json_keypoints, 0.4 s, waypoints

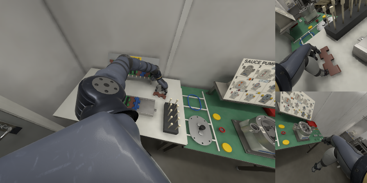R 478 -377 302, 26 0 -97, 97 -1 26, 96, tips 15 -12 123, 21 106 124, 4 106 125, -13 107 122, -28 104 102. L 520 397 14, -17 -11 -98, -57 82 0, 44, tips 15 -4 125, 15 -83 125, 6 -44 74, -10 -40 66, -21 -39 59. Base. Head 60 52. Camera 88 65 680, 31 53 -79, 87 -50 0
{"right": {"points": [446.5, -376.8, 418.3, 421.6, -376.4, 287.4, 533.6, -377.1, 317.4], "thumb": [14.9, -12.1, 123.1], "index": [21.1, 105.7, 124.2], "middle": [4.0, 106.3, 125.3], "ring": [-12.5, 106.7, 121.6], "little": [-28.1, 104.4, 102.2]}, "left": {"points": [539.7, 410.9, 131.9, 501.3, 423.7, 14.5, 537.7, 370.9, 14.3], "thumb": [15.2, -4.2, 124.6], "index": [14.9, -83.1, 125.2], "middle": [6.2, -43.6, 73.9], "ring": [-9.9, -40.4, 65.9], "little": [-21.4, -38.8, 59.4]}, "base": [0.0, 0.0, 0.000], "head": [1.048, 0.908]}

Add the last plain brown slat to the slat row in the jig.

{"right": {"thumb": [14.9, -12.0, 123.1], "index": [21.1, 105.6, 124.3], "ring": [-12.6, 106.7, 121.6]}, "left": {"points": [539.8, 411.0, 137.9, 506.6, 416.2, 20.4, 532.7, 378.4, 20.4], "thumb": [16.0, -24.9, 123.6], "index": [17.0, -63.5, 123.1], "middle": [6.3, -43.6, 68.6], "ring": [-9.9, -40.3, 60.6], "little": [-20.0, -39.8, 54.2]}}
